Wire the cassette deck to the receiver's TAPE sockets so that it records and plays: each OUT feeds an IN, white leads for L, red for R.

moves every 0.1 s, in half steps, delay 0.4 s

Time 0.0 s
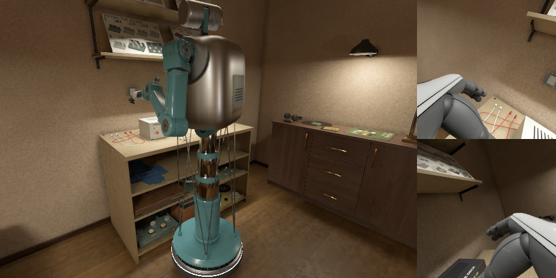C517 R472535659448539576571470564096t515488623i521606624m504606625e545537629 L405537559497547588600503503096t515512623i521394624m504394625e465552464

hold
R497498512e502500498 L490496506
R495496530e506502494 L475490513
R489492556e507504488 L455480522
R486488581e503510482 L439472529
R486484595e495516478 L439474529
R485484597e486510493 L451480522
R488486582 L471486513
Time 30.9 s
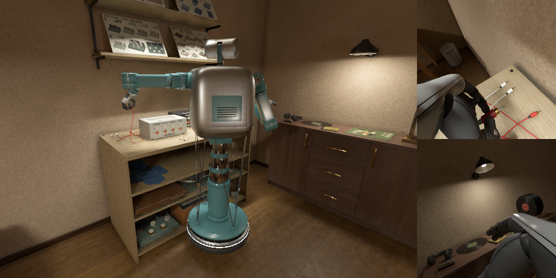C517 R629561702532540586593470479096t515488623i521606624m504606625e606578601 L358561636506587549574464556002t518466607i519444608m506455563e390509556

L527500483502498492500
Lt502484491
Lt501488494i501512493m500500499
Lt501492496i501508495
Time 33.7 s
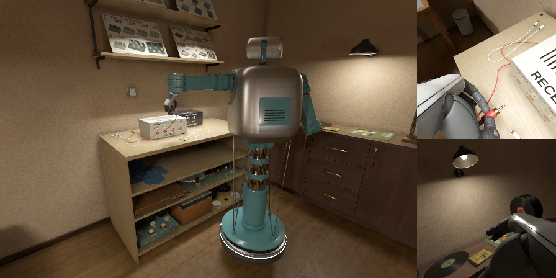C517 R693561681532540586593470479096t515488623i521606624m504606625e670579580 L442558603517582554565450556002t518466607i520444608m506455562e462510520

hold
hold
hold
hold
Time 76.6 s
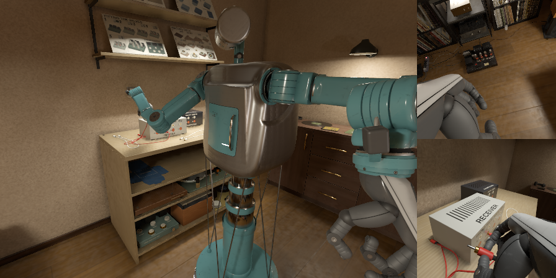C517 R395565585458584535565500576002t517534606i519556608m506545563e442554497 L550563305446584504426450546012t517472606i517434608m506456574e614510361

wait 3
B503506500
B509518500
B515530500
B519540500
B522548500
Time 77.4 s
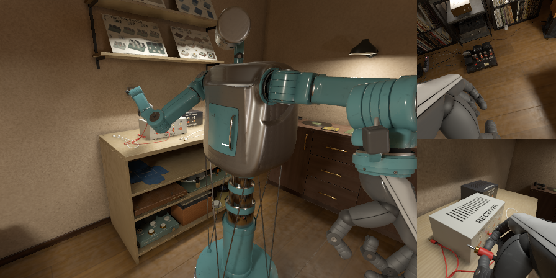C517 R395565585458584535565500576002t517534606i519556608m506545563e442554497 L550563305446584504426450546012t517472606i517434608m506456574e614510361

B525552500
B526553500
B525551500
Rt502507497 B522546500
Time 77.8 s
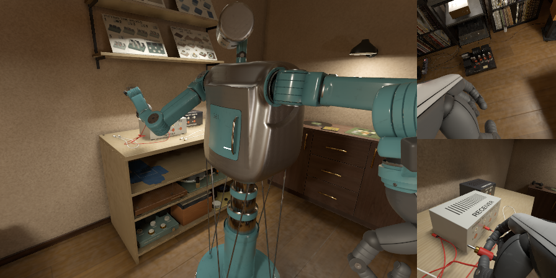C517 R396565572458584535565500576002t517534606i519556608m506545563e443554483 L552563292446584504426450546012t517472606i517434608m506456574e615510348

B518538500
B513529500
B508517500
hold
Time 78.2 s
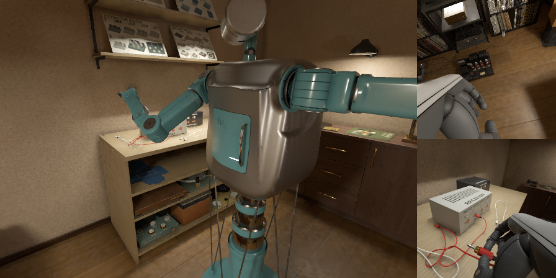C517 R399564545458584535565500576002t517534606i519556607m506545563e446554457 L555563265446584504426450546012t517472606i517434608m506456574e618510322

hold
hold
hold
hold
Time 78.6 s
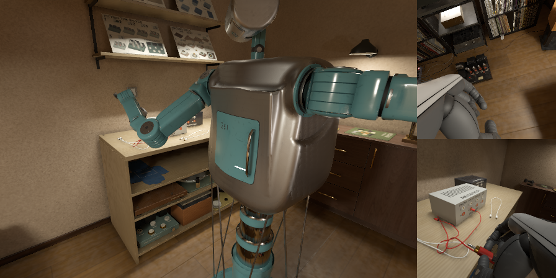C517 R401564530458584535565500576002t518534606i519556607m506545563e448554443 L557563250446584505426450546012t517472606i517434608m506456574e620510307

hold
hold
hold
hold
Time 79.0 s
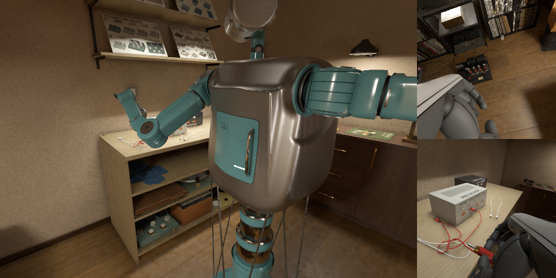C517 R401565531458584535565500576002t518534607i519556607m506545563e448554443 L557563251446584504426450546012t517472606i517434608m506456574e620510308

hold
hold
hold
hold
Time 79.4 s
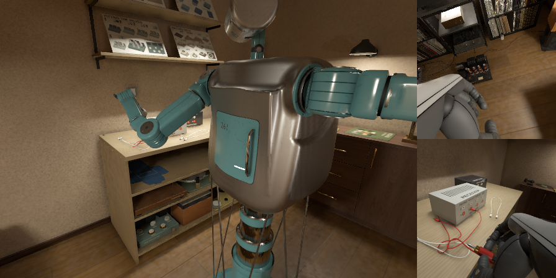C517 R401565531458584535565500576002t518534607i519556607m506545563e448554443 L557563251446584504426450546012t517472606i517434608m506456574e620510307

hold
B497498499
B491493495
B482487490
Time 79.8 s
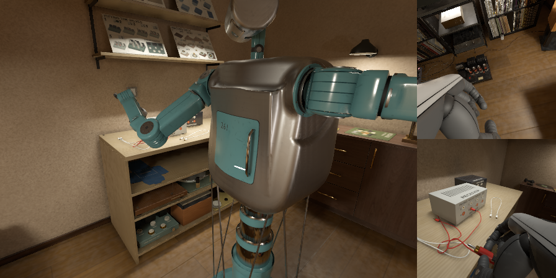C517 R401565531458584535565500576002t518534607i519556607m506545563e448554443 L557563251446584504426450546012t517472606i517434608m506456574e620510307

B474481486
B466476483
Rt502507497i500493497 B460473479
B455469476
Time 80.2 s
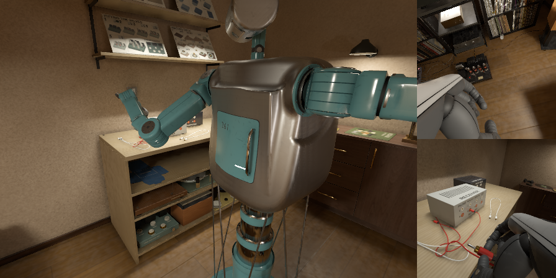C517 R405564538459584536566500575002t518534607i519556607m506545563e450554449 L556563255446584505427450547012t517472606i517434608m506456574e620510311

B451466474
B448464473
B446464472
B446464471
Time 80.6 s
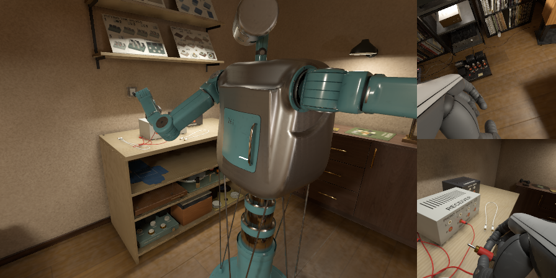C517 R418565562461584538570500572002t518534607i519556608m506545563e457554467 L554563272447584508430450551012t517472606i517434608m506456574e621510321

B447464472
B450466474
B454468475
B459472478
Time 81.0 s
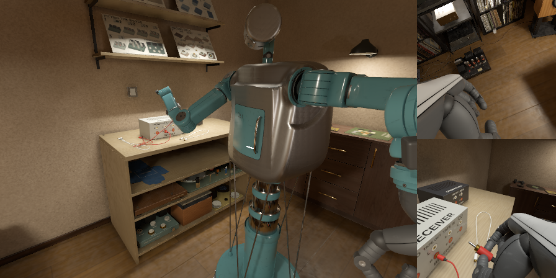C517 R446565603465584542576500565002t519534607i518556608m506545563e477554508 L553563301448584513435450557012t517472606i517434608m506456574e625510346

B465476481
B472480485
B480485489
B488492494
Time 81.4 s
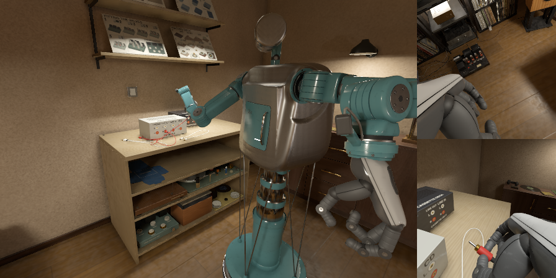C517 R471565634468584544581500558002t519534607i518556608m506545563e495554537 L554563325449584517440450562012t517472606i517434608m506456574e629510364

hold
hold
hold
hold
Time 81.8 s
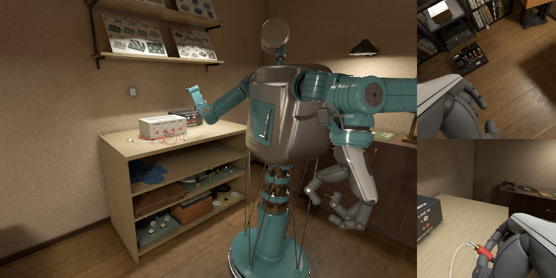C517 R483565648469584545583500556002t520534607i518556608m506545563e503554549 L555562335449584519442450565012t517472606i517434608m506456574e631510371

hold
Rt499508496
hold
hold
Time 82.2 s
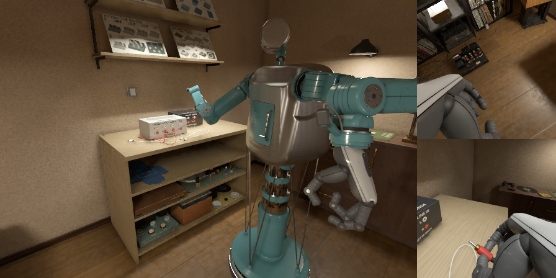C517 R483565647470584545583500556002t520534607i518556608m506545563e504554549 L555563335449584519442450564012t517472606i517434608m506456574e632510372

hold
hold
hold
hold
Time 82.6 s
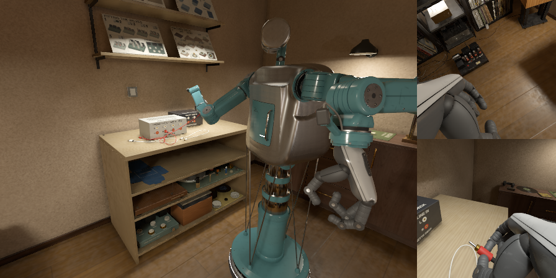C517 R483565647470584545583500555002t519534606i518556608m506545563e504554550 L555563335449584519442450564012t517472606i517434608m506456574e632510372

hold
hold
R514496501494498500500
R532492503488494501500
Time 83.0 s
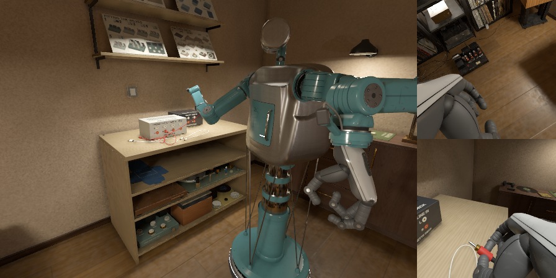C517 R483565647470584545583500555002t519534606i518556608m506545563e504554550 L555563335449584519442450564012t517472606i517434608m506456574e632510372

R552488506478492503500
R568484509472490503500
R576482512468488503500i502492495
R578482512468486503500t500510495i502490494
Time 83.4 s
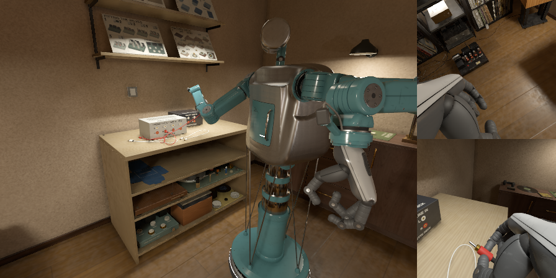C517 R485564647469585543583502556002t519534606i518556608m506545563e503554550 L555563335449584519442450564012t517472606i517434608m506456574e632510372

R576484510468488503500t500511494i502489493
R570486507470488503500t501513493i503488492
R554488507476490503500t501514492i503486491
R538492506484494501500t501510495i502490494m500500499
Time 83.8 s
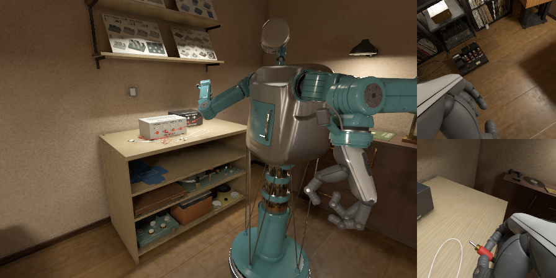C517 R499561649464591522578516561002t518534606i519556608m506545563e500549556 L555563335449584519442450564012t517472606i517434608m506456574e632510372

R520496503t500506497i501493496
hold
hold
hold
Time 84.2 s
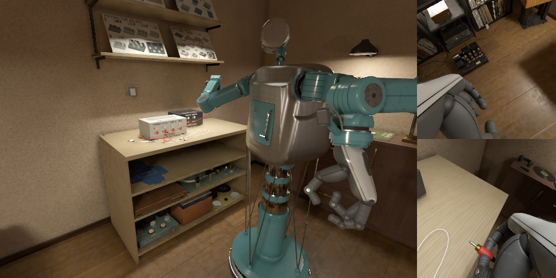C517 R513558649461592500572531562001t518535606i519556607m506545563e497540572 L555563335449584519442450564012t517472606i517434608m506456574e632510372

B501497500
B502487500
B505473500
B507460499
B508451499
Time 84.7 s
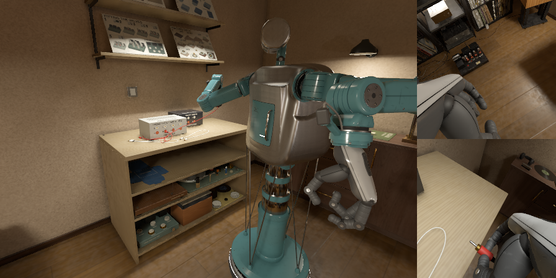C517 R514558650461592499572531562002t518534606i518557608m506545562e497540573 L555563335449584519442450564012t517472606i517434608m506456574e632510372

B509445499
B510442500
B510443500
B509449499
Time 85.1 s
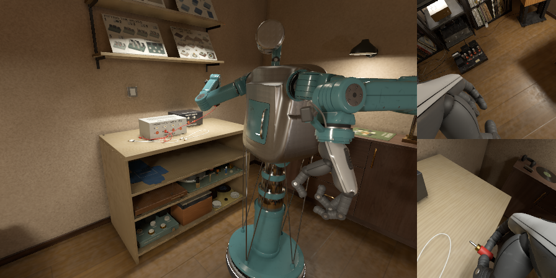C517 R509558659461592499572531562002t518534606i518556608m506545562e492540582 L550563345449584519442450564012t517472606i517434608m506456574e627510382

B507457499
B505468500
B503481500
hold
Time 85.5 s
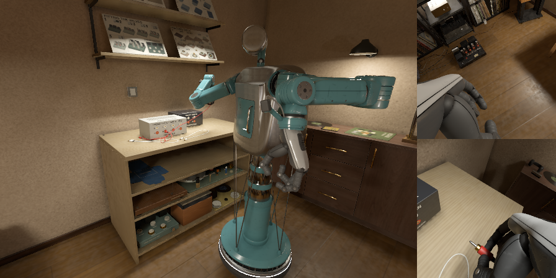C517 R498558683462592499572531562002t518534606i519556608m506545562e481540606 L539563369449584519442450565012t517472606i517434608m506456574e615510405

hold
hold
hold
hold
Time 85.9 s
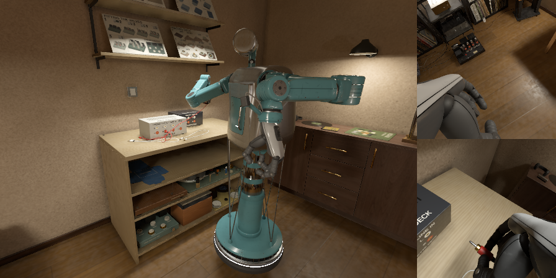C517 R492559697462592499573531562002t518534606i519556608m506545562e475540620 L532562383450584519442451565012t517472606i517434608m506456574e609510419

hold
hold
hold
hold
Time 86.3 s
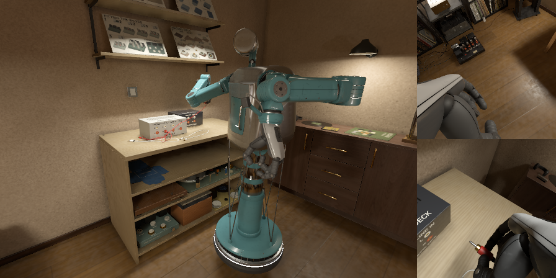C517 R492558696461592499572531562002t518534606i518556608m506545562e475540619 L532563382449584519442450565012t517472606i517434608m506456574e609510418

R500516504
R500536506498500498500
R498560506496498498500
R496578506496498498500
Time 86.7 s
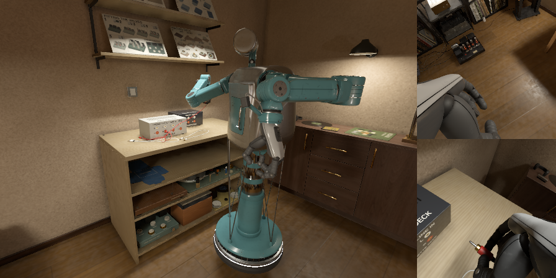C517 R492558696461592499572531562002t518534606i518556608m506545562e475540620 L532563382449584519442450565012t517472606i517434608m506456574e609510418

R496586504496498496500
R498586504496498496500t500508497i502491495m500500501
R498588504496498496500t500510496i502489494
R498588504496500496500t501511495i503488493
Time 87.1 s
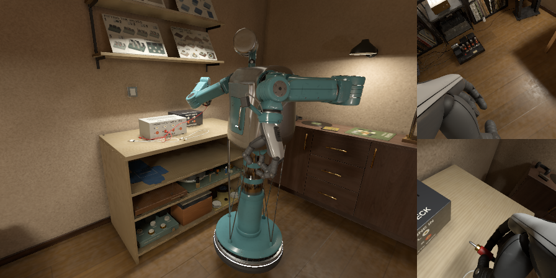C517 R492565697462593498572531562002t518534606i519556608m506545562e476543619 L532563382449584519442450565012t517472606i517434608m506456574e609510418

R496586504496498496500t501513493i503487491
R496582502t501515492i503485490
R498566502498500498500
R500546502498500498500t502515492
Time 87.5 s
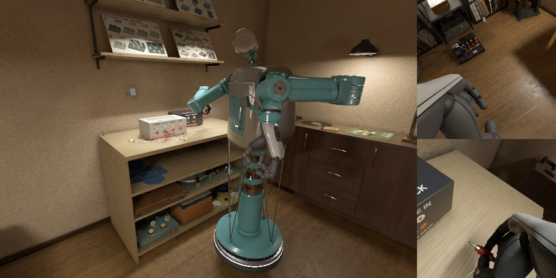C517 R491587698465594494572531562002t518534606i519556608m506545563e480551615 L532563382449584519442450565012t517472606i517434608m506456574e609510418

R500524502
R500508500t502511494i501489493
Rt502507497i501492496m500500499
Rt501506498i499493497
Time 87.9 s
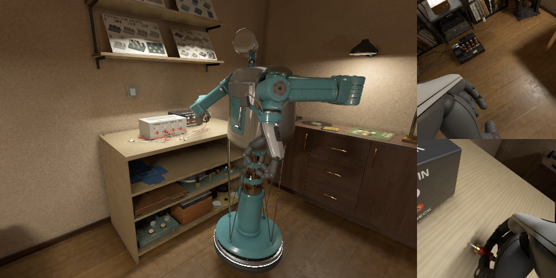C517 R491602699467594491573531561001t517535606i520556607m506545563e484556615 L532563382449584519442450565012t517472606i517434608m506456574e609510418

Rt502506498i497493496
hold
hold
hold
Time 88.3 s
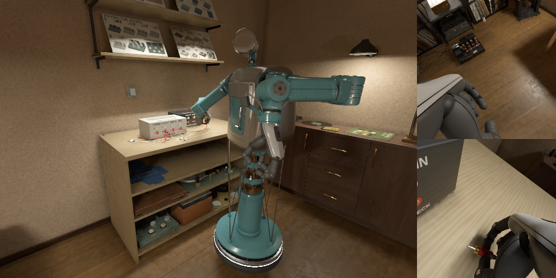C517 R491604699468594491573531561001t517535606i523556607m506545563e484556615 L532563382449584519442450565012t517472606i517434608m506456574e609510418

hold
hold
hold
hold
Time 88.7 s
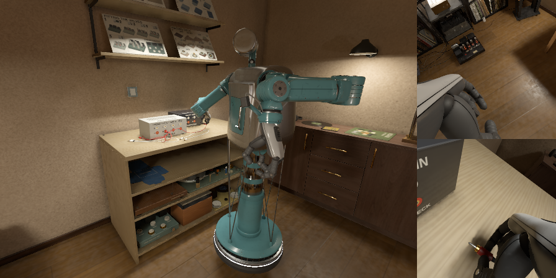C517 R491604699468594491573531561002t518534607i519556608m506545562e484556615 L532563382449584519442450565012t517472606i517434608m506456574e609510418

hold
hold
hold
hold
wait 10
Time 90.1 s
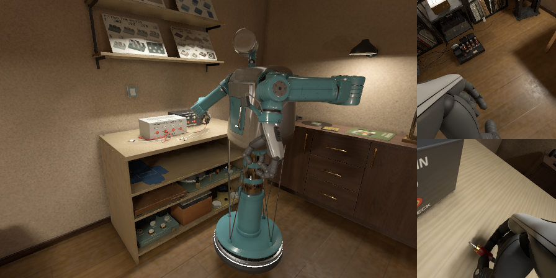C517 R491604699468594491573531561002t518534607i519556608m506545562e484556615 L532563382449584519442450565012t517472606i517434608m506456574e609510418

hold
R491500512
R481500523
R472500533
R468500537498502500500t501508496m500500501
R470498533
R479498525t501510495i502491495
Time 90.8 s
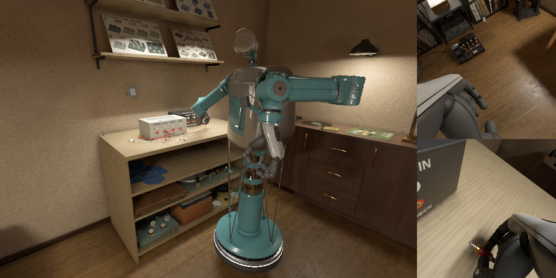C517 R489604700468594491573531561002t518534607i519556608m506545562e484556616 L532563382449584519442450565012t517472606i517434608m506456574e609510418

R487498513500500500500t501512494i502489494
Rt501511494i502490494
R500500500t501507496i502493496m500500499
hold
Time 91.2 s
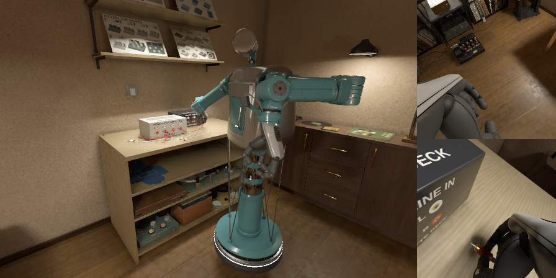C517 R483604707468594490573531561002t518534607i519556608m506545563e484553623 L532563382449584519442450565012t517472606i517434608m506456574e609510418

Rt501507497
hold
hold
hold
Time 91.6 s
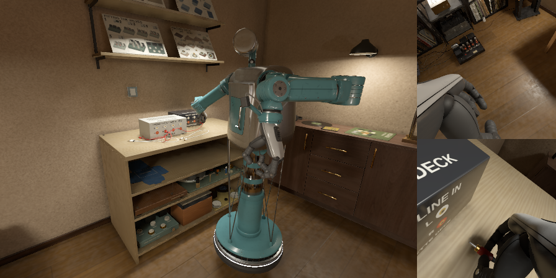C517 R482604708468594490573531560002t518534606i519556608m506545562e484553625 L532563382449584519442450565012t517472606i517434608m506456574e609510418

hold
hold
hold
hold
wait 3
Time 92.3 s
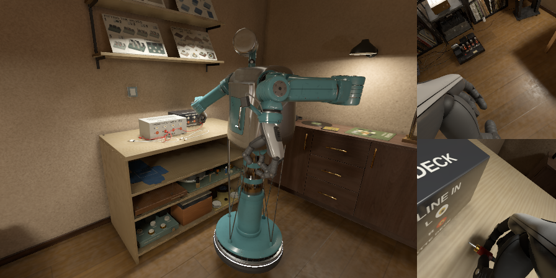C517 R482604708468594490573531560002t518534606i520556608m506545562e484553625 L532563382449584519442450565012t517472606i517434608m506456574e609510418

hold
hold
hold
hold
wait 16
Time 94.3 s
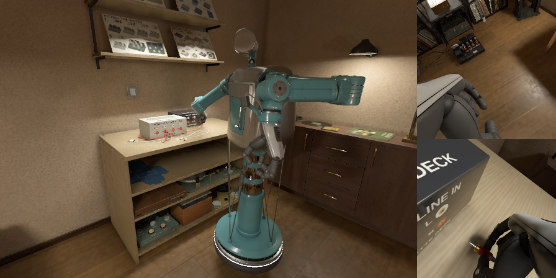C517 R482604708468594490573531560002t518534606i520556608m506545562e484553625 L532563382449584519442450565012t517472606i517434608m506456574e609510418

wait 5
Rt502507497m500500501
hold
hold
hold
R492500510502500500500
R483500521504500502500
R479500527506500504500
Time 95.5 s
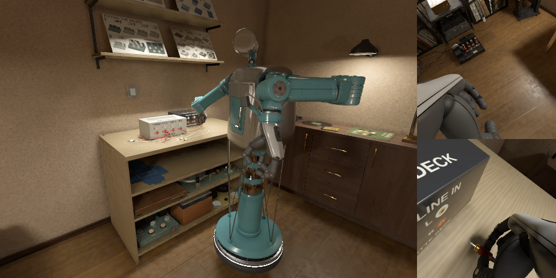C517 R482604708468594490573531560002t519534606i520556608m506545562e484553625 L532563382449584519442450565012t517472606i517434608m506456574e609510418

R477500527508500506500
R477500527508502504500
R479502523506502504500
R485500517t501508496i500492495
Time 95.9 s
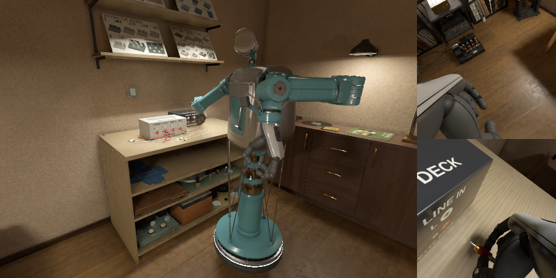C517 R481604711468594491573531561002t519534606i520556608m506545563e484552626 L532563382449584519442450565012t517472606i517434608m506456574e609510418

R489500512t501507497
R492500510i500493496
R494500510
R494500510
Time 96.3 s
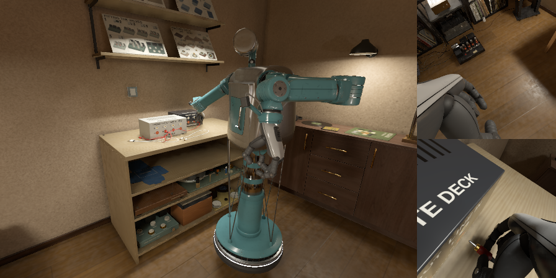C517 R476604716464593496573530562002t519534606i520556608m506545563e485551630 L532563382449584519442450565012t517472606i517434608m506456574e609510418

R494500508
R494498508t501509496i502491495
Rt502511495i502490494
Rt502512494i502488493
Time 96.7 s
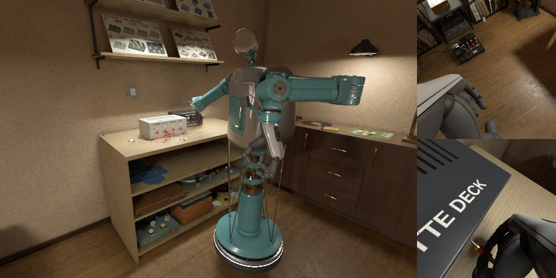C517 R474604719464593496573531562002t519534606i519556608m506545563e486550633 L532563382449584519442450565012t517472606i517434608m506456574e609510418

Rt503513493i503488492
Rt503514493i502487491
R498498502t503514493i500485490
R506500494i503486491
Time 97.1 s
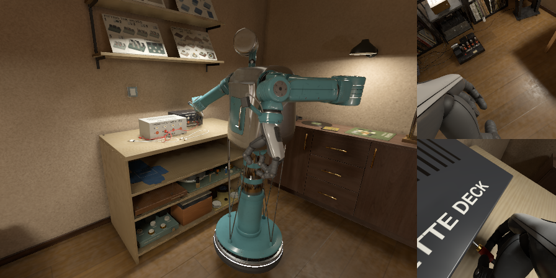C517 R473604719464593496573531562000t518535606i519555607m506545563e486549633 L532563382449584519442450565012t517472606i517434608m506456574e609510418

R513500487500498500500
R515500483t502511494i502488493
R513500485t502507497i502492495m500500499
Rt501506498i501493496
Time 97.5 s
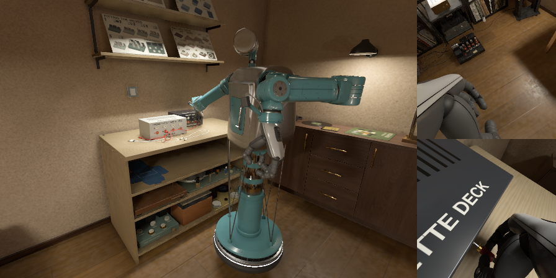C517 R473604719464593497573530562000t518536605i519556607m506545563e486550633 L532563382449584519442450565012t517472606i517434608m506456574e609510418

hold
R500500500
hold
hold
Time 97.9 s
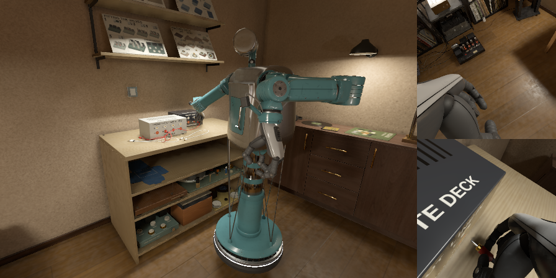C517 R476604716464593497572530562001t519535606i520556608m506545563e485551629 L532563382449584519442450565012t517472606i517434608m506456574e609510418

hold
hold
R500500500498496498500
R500498500494490496500
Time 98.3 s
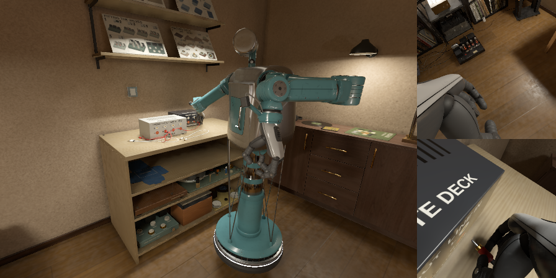C517 R476604716464593496572530562002t519534607i519556608m506545562e485551629 L532563382449584519442450565012t517472606i517434608m506456574e609510418

R500498502490484494500
R500498502490482492500
R500500500492484492500
R500500500494488494500
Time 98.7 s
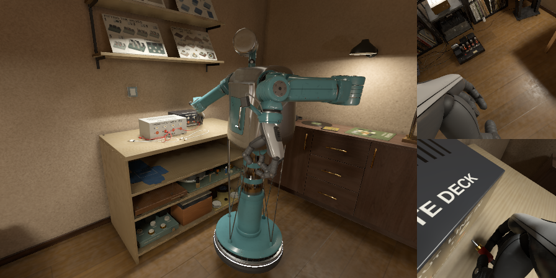C517 R476604716464593495572530563002t519534607i519556608m506545562e485551629 L532563382449584519442450565012t517472606i517434608m506456574e609510418

hold
R500500500498498500500
hold
hold
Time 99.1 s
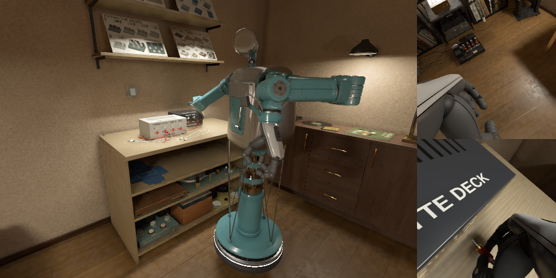C517 R476604716471595486566531569002t519534607i519556608m506545562e486550633 L532563382449584519442450565012t517472606i517434608m506456574e609510418

hold
hold
hold
hold
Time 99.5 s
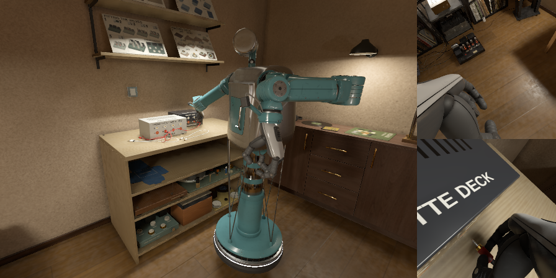C517 R476604715472595483564531570002t519534607i519556608m506545562e486550634 L532563382449584519442450565012t517472606i517434608m506456574e609510418

R496500504496502494500
R494500508490502490500
R491500512490502490500
R491498512492504492500t500509495i502491495m500500501
R491498512494502494500t500511494i502490494
R493500512t500512494i502488493
R494500510500500500500t501514493i503487492
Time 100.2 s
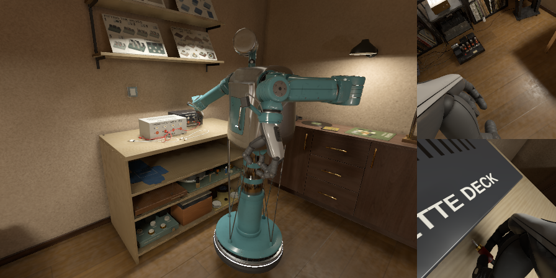C517 R476604716477595479566531568002t519534607i519556608m506545562e488547639 L532563382449584519442450565012t517472606i517434608m506456574e609510418

R494500508t501513493i502488492
R494500506i500487491
Ri503488493
Ri503487492
